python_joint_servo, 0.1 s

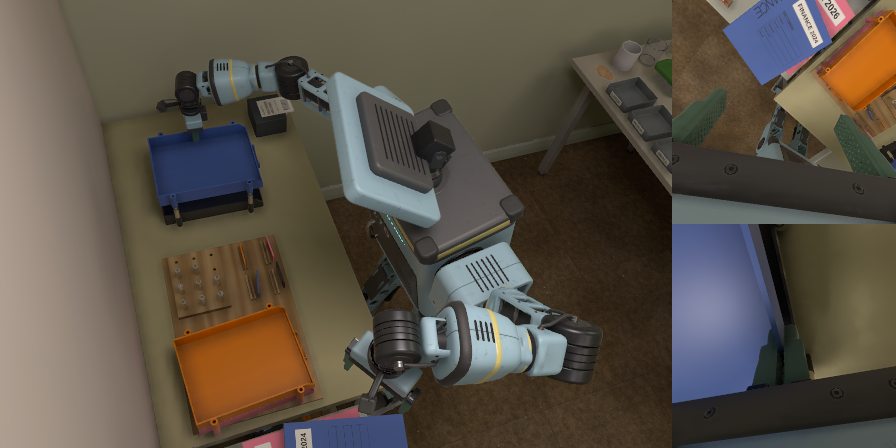R joints 62 74 -54 59 84 -81 -10, 406 -679 128, 0 2 -100, -13 -99 -2, 4. L joints 9 136 28 95 139 -100 50, 358 371 569, 1 -1 -100, 45 -89 1, 110. Torso joints 490. Base. Camera 649 627 1611, -29 -47 -83, -91 42 8
right.servo_j([1.090, 1.289, -0.938, 1.038, 1.470, -1.418, -0.175])
right.gripper.move(0.004)
left.servo_j([0.161, 2.378, 0.481, 1.653, 2.421, -1.747, 0.876])
left.gripper.move(0.110)
torso.move(0.490)
base.move(0.000, 0.000, 0.000)

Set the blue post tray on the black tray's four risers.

right.servo_j([1.102, 1.282, -0.934, 1.007, 1.473, -1.437, -0.200])
right.gripper.move(0.000)
left.servo_j([0.162, 2.376, 0.480, 1.654, 2.420, -1.747, 0.876])
